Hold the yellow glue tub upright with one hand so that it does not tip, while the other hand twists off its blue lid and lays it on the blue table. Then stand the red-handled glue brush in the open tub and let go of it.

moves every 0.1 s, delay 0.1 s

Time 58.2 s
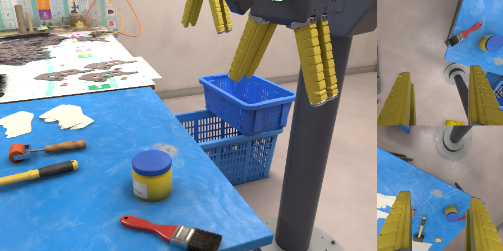C526 R513548498500600500568500427110e463493568 L534547368500600500432500573110e618505378

hold
R498503498498502499500 L499502501500505500500
R495508494496506498500 L497505503500512500500
R490516488493512495500 L493511507500524500500
R485523481489519492500 L490516510500536500500
R482529477486523489500 L487519513500545500500
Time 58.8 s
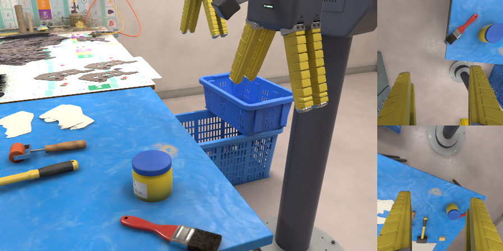C526 R510553494505600492558491419110e462498571 L532550370500600500453500588110e617508378

R480532475485525488500 L486521514500550500500e484531508
R479533474485525486500 L487522513500551500500e484534509
R479533474485525484500 L487523514500551500500e484533511
R479533474486524482500 L486522514499551500500e484532512
R479533474487524481500 L486522514499551500500e483532514
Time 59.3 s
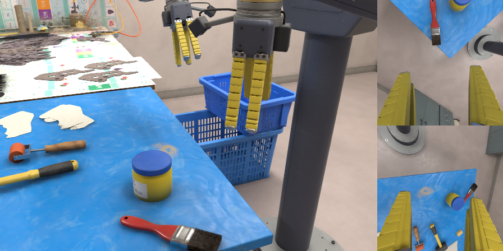C526 R499570481519591463512460409110e464525584 L525561377500600500541500591110e609523383

R479533473487523480500 L486522514500552500500e483532516
R479533474488522478500 L486522514500552500500e483532517
R479533474489521477500 L486522514500551500500e483532519
R479533474489520476500 L486522514500551500500e482532522
R479532474490518475500 L486522514500552500500e482532524
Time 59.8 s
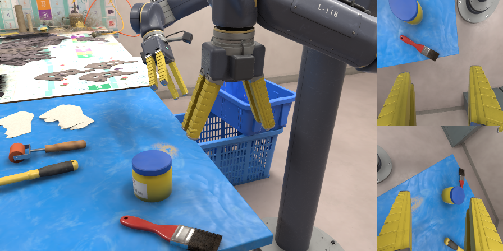C526 R488587467532571437459450424110e473552590 L518572385500600500598500519110e600540391

R479532474490517473500 L486522514499552501500e482532526
R478532473491515472500 L486522513499551501500e481532529
R479533474491514471500 L487522514499551500500e480531532
R479532474492513471500 L486522514499551500500e479530535
R480532475493511471500 L487522514499551500500e480526535
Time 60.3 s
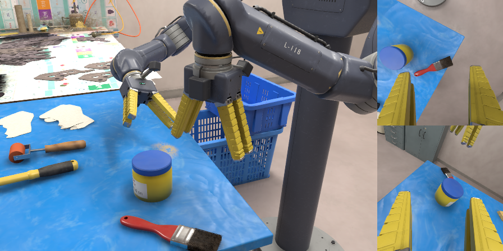C526 R477604454541540418420472447110e487573582 L511584392500600500572500431110e590557406

R482527477494508475500 L488519513500545500500e485518527
R486522481495506480500 L490515510499537500500e492508514
R491513488497504487500 L493510506499525500500e499502503
L496505503499513500500e501499498
R499500498499501499500 L499501501500505501500e502499497
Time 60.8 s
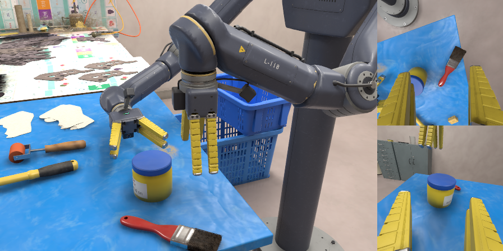C526 R469615445542518411410500457110e496582563 L506592397501600500514500401110e583564417

L500500501
hold
R500500500
hold
R502502496 L497501502e499498499
R505505490 L493504507e497495498
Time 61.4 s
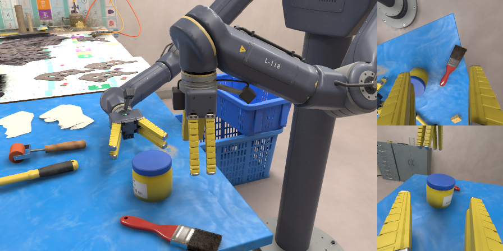C526 R470615445542517411410500457110e497582562 L505592397500600500512500401110e584564416

R510509480 L487508514e494494500
R514513471 L480512521e488495506
R516514467 L474514525e482498515
R516513467 L472516528
R514510471 L473516528
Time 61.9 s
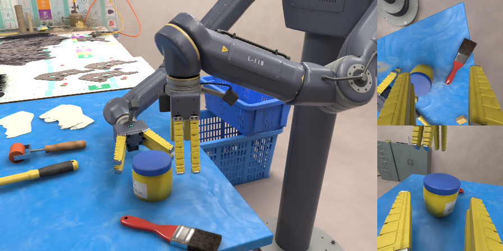C526 R475620433542517411410500457110e500582550 L497597406500600500512500401110e579562419

R511507476501501500460 L476514525
R508505484501501500460 L482511519
R504502491501500501460 L489507512
R501501496 L494503506
R500500499500500500460
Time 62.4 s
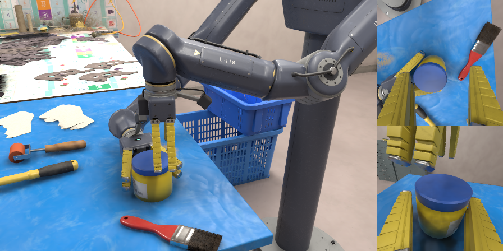C526 R480624422542517411409500458102e504580538 L486604417500600500512500401110e570561428

R501500500500500500490 L500500500500500500500
R501500500500500500490
R500500500500500500490 L500500500
hold
hold
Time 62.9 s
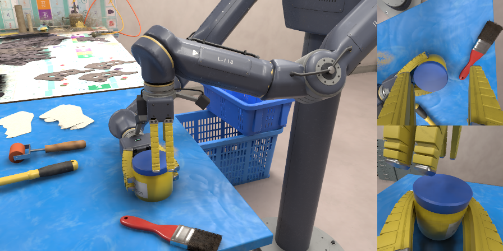C526 R480624422542517411409500458090e504579538 L486604418500600500512500401110e570561429

hold
hold
L497503503
L494506506
L489511511
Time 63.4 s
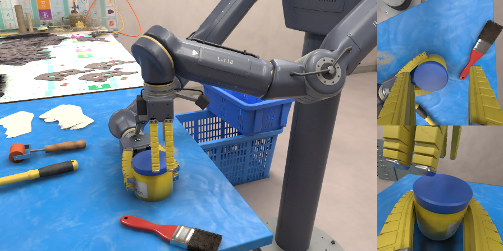C526 R480624422542517411409500458090e504579538 L485604418500600500512500401110e569561429

L487514513
L489516512
L492515508500500500460
L496512503500500501460
L498508501500500501460
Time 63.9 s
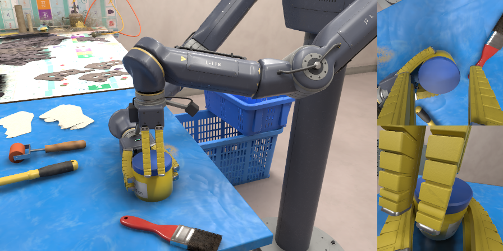C526 R480624422542517411409500458090e504579537 L480612423501600500512500401110e565560435

hold
L500501500
L500500500500500500460
L501500500500500500460
L500500500500500500490
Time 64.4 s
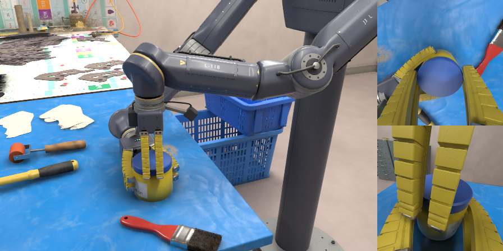C526 R480624422542518411409500458090e504579537 L480614424500600500512500401088e565561435

L500500500500500500490
L500500500500500500490
hold
hold
L500499500499496500500
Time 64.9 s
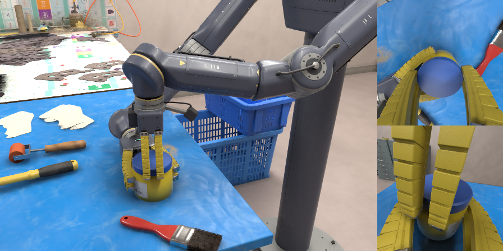C526 R480624422542518411409499458090e504579538 L480614424500600500512500401087e565561435

L500499500499491500500
L500499499500481501500
L499500498500469501500
L499500498499456500500
L499501499499448499500
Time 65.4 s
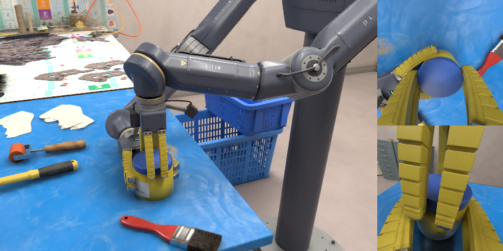C526 R481623422546517413412500453091e503577535 L480614424500600501532501405087e565561435

L499501499499444500500
L500500500499445500500
L500499500499447499500
L500499500500447499500
L500499500500447499500
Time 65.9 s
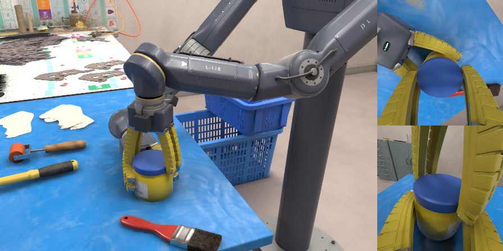C526 R480624422542517411410500457090e504579537 L480614424499600500596501472087e564563439

L501499499500447499500e496504513
L501499500500447499500
L501499500500447499500
L500499500500447499500
L500499500500447499500
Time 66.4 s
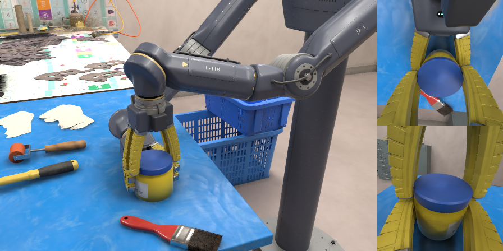C526 R481624422542518411410500457090e504579538 L480614424499600500577500564087e563566445

L501499500500447499500
L501499500500447499500
L501499500500448499500
L501500500500447499500
L501499500500447500500
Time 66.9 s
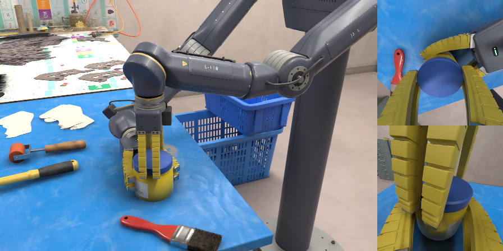C526 R481624422542517411410499457090e504579538 L479613424500600500491500600087e560566452

L501499501500447500500
L500499501500447499500e495498512
L500500501500447499500e495497509
L500499500500450500500e498499505
L501499501500454500500e500501500
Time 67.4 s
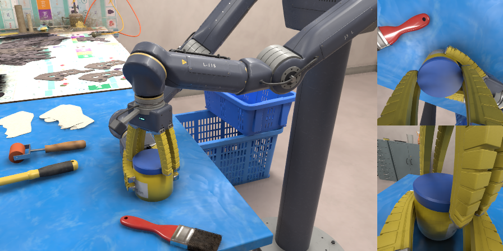C526 R481624422542517411410499457090e504580538 L480613424500600500412500548087e557566459

L501498500500461500500e500500501
L500497501500469500500e499500501
L500497501500480500500e500500499
L500497501500488500500e500500498
hold
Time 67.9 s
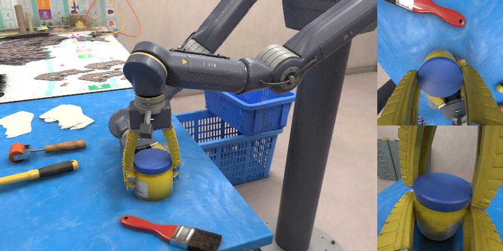C526 R480624422542517411410499457090e504580538 L480613424500600500401500486087e558566459

L500499500
L500499500
hold
hold
L500497501
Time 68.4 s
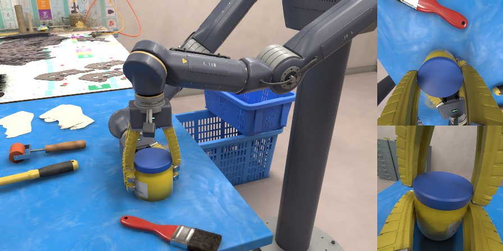C526 R480624422542517411410499457090e504579538 L480612424500600500402500482087e558566459

L501494500500502500500
L505489498500505500500
L512486495500510500500
L525491489500519500500
L536496482500528500500
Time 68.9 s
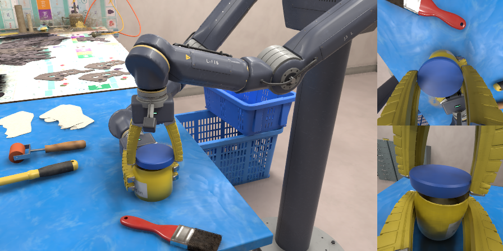C526 R480624422542517411409500458090e504579537 L482609423499600500401499489087e558567460

L544500477500535499500
L548502476500540499500e525525492
L545508478500542499500e529525488
L540516480500542499500e532523482
L530528485500542499500e538522471
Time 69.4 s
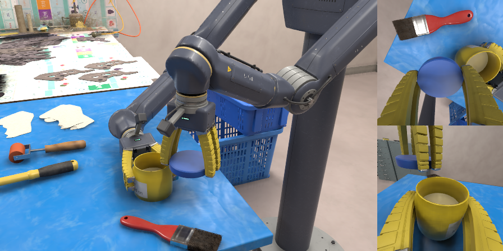C526 R480624422542517411409500458090e504579538 L504609412499600500413499550087e571581458

L521537489500541499500e544518462
L513542494501535500500
L508540497501528500500
L504531498501517501500
L501520499501508501520
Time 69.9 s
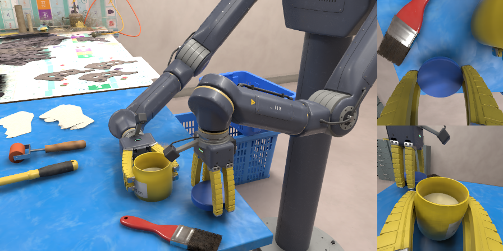C526 R480624422542517411409500458090e504579538 L515627407501600499464501593087e590589442

L500511500
L500505500
hold
hold
hold
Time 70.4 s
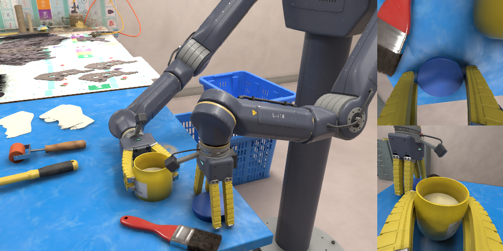C526 R480624422542517411409500458090e504579538 L515633406500600500470500595106e593589440

hold
hold
hold
R500501500500500500516 L500494500
L499486499500501501500
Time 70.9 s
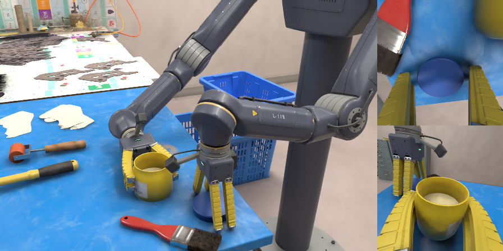C526 R480624422542517411409500458090e504579538 L515633406500600500470500595110e593589440

L494473492500503503500
R500500500 L489462484501505505460
R498499503 L481455474503510508460
R496497507 L475454469503514511460
R493494515 L469460469503515514500
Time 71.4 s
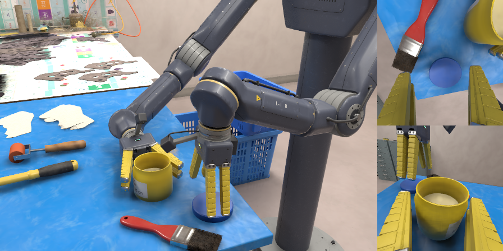C526 R480624423542517411409500458110e504580538 L510617400493600503479496598110e589584435

R489490523 L465470474502516516460
R482487529 L462483481501516516460
R476485530 L460494489500516516465
R468482530 L458508497499516517500
R464482527 L456518504499515518500
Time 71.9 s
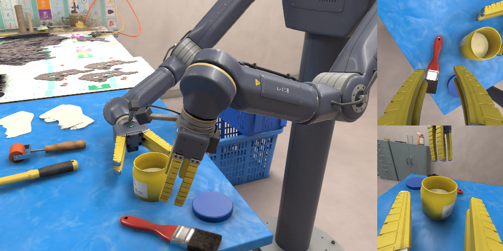C526 R473618434541518411409500458110e499581552 L492604388470595512510490599054e582570424

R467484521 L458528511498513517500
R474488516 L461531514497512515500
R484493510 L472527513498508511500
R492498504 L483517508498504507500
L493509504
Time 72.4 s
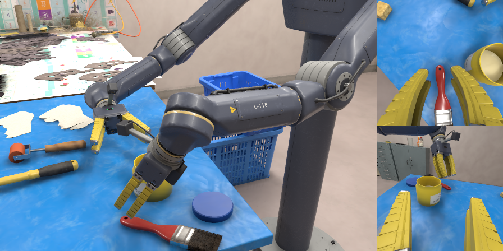C526 R458611445542517411409500458110e491574556 L471616393450584521535498594046e574564426

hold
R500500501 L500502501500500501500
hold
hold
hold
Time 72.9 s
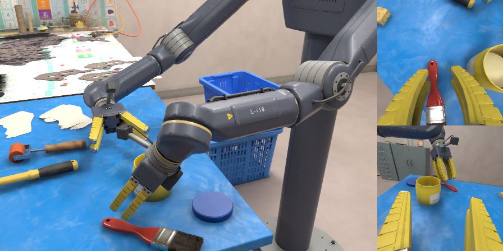C526 R457611445542517411409500458110e491574556 L470618394448583520536500593046e574565427

hold
L502501496500499500528
L504502491
L508503484500497501500
L511504479500496502500
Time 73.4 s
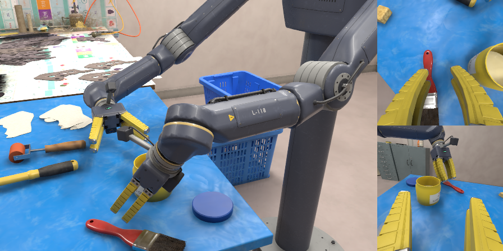C526 R457611445542517411409500458110e491574556 L470619392448583520535500594046e574565426

L514507476501495502500
L513508476501495501500
L511511480500496501500
L508514485500497501500
L505517492
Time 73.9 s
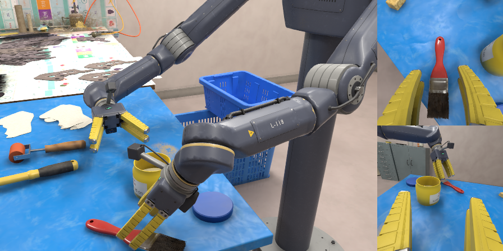C526 R457611445542517411409500458110e491574556 L477623381444581516528500596075e579565422

L502516496500499500460
L500512500499500500460
L500508500499500500460
hold
hold
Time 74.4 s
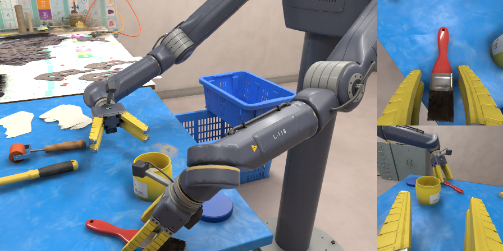C526 R457611445542517411409500458110e491574556 L478630378443581515526500596075e578564421

L500501500500500500490
L500502502501500500460
L500502502501500500490
L500502501500500500490
L500502501500500500490
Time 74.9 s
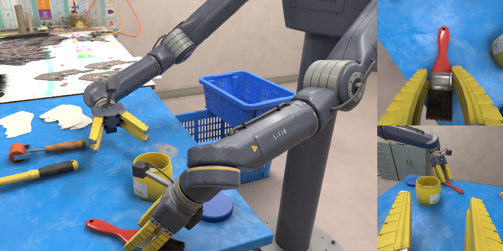C526 R457611445542517411409500458110e491574556 L478629378443581516527500596049e578563421

hold
hold
hold
hold
hold
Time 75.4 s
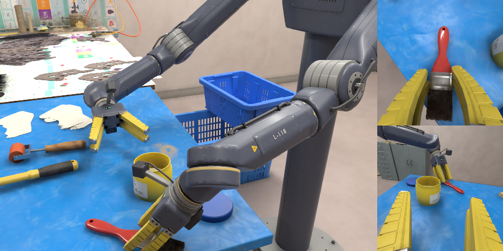C526 R457611445542517411409500458110e491574556 L478629378443581516527500596049e577563421

L501501501
L504499501
L511497501499501500500
L519495500500503500500
L529496500500504500500
L537497501501505501500
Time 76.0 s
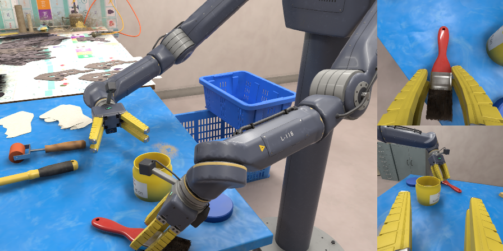C526 R457611445542517411409500458110e491574556 L482628379444581516528500596049e583569422

R500500500 L542499502501506501500
L542500501501507500500
L538501501501506500500
L533501501501505500500
L524502501
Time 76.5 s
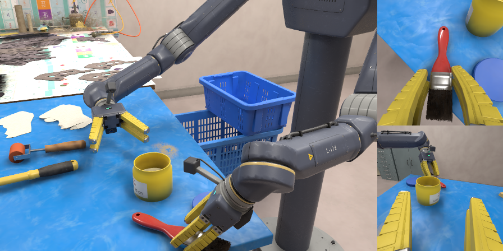C526 R457611445542517411409500458110e491574556 L503628379445581521537501593049e602582421

L515503500500502500513
L507503500
L503501499
hold
hold
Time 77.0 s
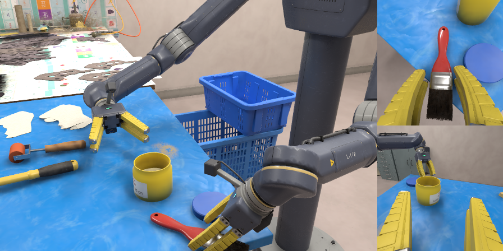C526 R457611445542517411409500458110e491574556 L510629380446581523540501592062e609585421

hold
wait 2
L499495500
L498490501500500499500
L493486505497501495500
L485486510494503489484
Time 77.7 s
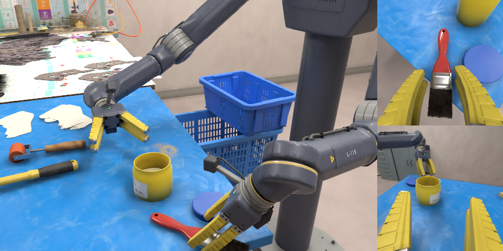C526 R457611445542517411409500458110e491574556 L510626380447582523540500592062e609585420

L474490516491505483500
L467495521488506477500
L464499523486507474500
L465499522487507475500
L472498517490506479500
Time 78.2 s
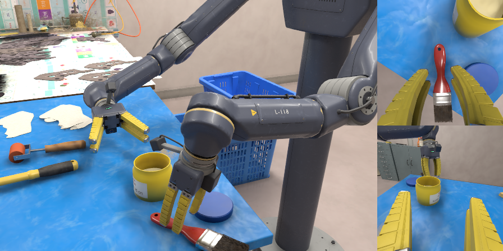C526 R457611445542517411409500458110e491574556 L495623390482598509550502587047e587572422

L481498512492504485500
L491499506
hold
L501500499500500499500
hold
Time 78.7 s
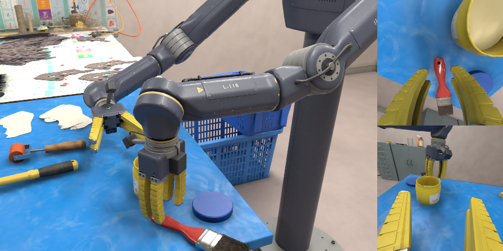C526 R457611445542517411409500458110e491574556 L488623394500600500554500584047e567557428

hold
L500505500500499501500
L500511499
L501518499500498500500
L501521499500498500500
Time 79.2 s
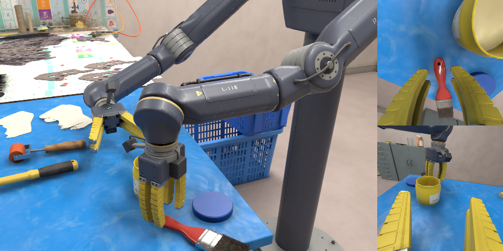C526 R457611445542517411409500458110e491574556 L488626393500600500553500585047e567557428

L500519500
L500513500499500500460
L500507500499500500460
L500505500500500500460
hold
